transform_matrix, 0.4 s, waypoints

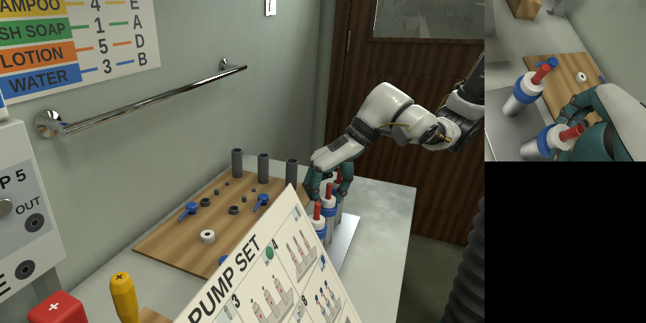R 384 -340 127, 1 -1 -100, 87 -50 1, 24, tips 15 26 124, 24 66 125, 7 66 124, -10 42 56, -22 42 51. Base. Camera 891 59 515, -53 -73 -43, -81 59 -3
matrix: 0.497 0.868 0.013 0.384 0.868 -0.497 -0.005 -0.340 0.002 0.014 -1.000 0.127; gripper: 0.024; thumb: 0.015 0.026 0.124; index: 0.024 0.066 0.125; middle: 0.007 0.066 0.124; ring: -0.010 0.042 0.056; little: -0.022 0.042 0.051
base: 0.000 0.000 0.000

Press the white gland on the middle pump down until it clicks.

matrix: 0.497 0.868 -0.001 0.383 0.868 -0.497 0.000 -0.340 -0.001 -0.001 -1.000 0.122; gripper: 0.010; thumb: 0.018 0.056 0.113; index: 0.022 0.051 0.120; middle: 0.006 0.052 0.119; ring: -0.011 0.042 0.057; little: -0.021 0.041 0.051
